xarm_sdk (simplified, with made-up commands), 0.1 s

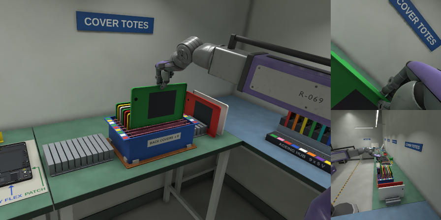R 754 103 283, 26 -13 -96, 96 -4 27, 0, tips 14 40 121, 24 53 121, 6 53 122, -8 28 64, -17 31 57. Base. Camera 51 597 539, 74 -55 -38, -57 -82 9
arm.set_servo_cartesian([754.0, 103.0, 283.1, 164.4, 6.3, 85.7])
arm.set_gripper_position(0)
arm.move_thumb(14.5, 40.4, 121.2)
arm.move_index(23.6, 52.8, 120.6)
arm.move_middle(6.2, 53.2, 122.3)
arm.move_ring(-7.8, 28.5, 64.4)
arm.move_little(-16.9, 30.9, 56.6)
base.move(0.0, 0.0, 0.0)

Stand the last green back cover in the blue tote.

arm.set_servo_cartesian([754.1, 102.8, 269.8, 164.4, 6.3, 85.7])
arm.move_thumb(15.6, 54.4, 115.3)
arm.move_index(21.8, 47.5, 118.5)
arm.move_middle(5.6, 45.7, 118.5)
arm.move_ring(-8.1, 28.6, 63.7)
arm.move_little(-16.4, 31.0, 57.3)
base.move(0.0, -0.2, 0.0)
